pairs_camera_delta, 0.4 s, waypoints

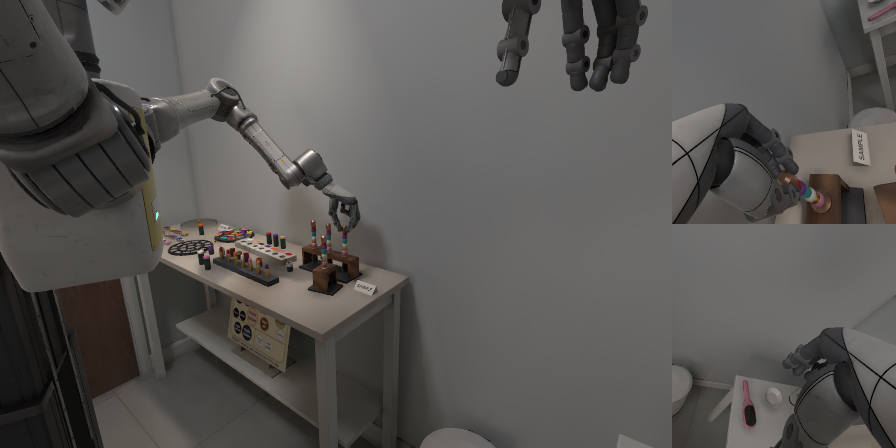R 198 -141 333, 2 96 27, 91 -13 40, 104, tips 9 -10 133, 25 112 135, 7 113 135, -11 113 131. L 26 11 1153, 3 96 27, -99 -1 14, 9, tips 17 -38 134, 26 -63 135, 6 -64 135, -11 -47 60. Base. Camera 1298, -2 -96 -27

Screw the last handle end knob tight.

R: position x=+0 y=+0 z=+0 thumb thumb_x=+0 thumb_y=+0 thumb_z=+0 | L: position x=+0 y=+1 z=-1 rotation rx=-0.4 ry=-22.0 rz=-5.7 grip=+2 thumb thumb_x=+0 thumb_y=+1 thumb_z=+0 index index_x=+0 index_y=-2 index_z=+0 middle middle_x=+0 middle_y=-1 middle_z=+0 ring ring_x=+0 ring_y=+1 ring_z=+0 | base forward=+0 left=+0 turn_left=+0.0
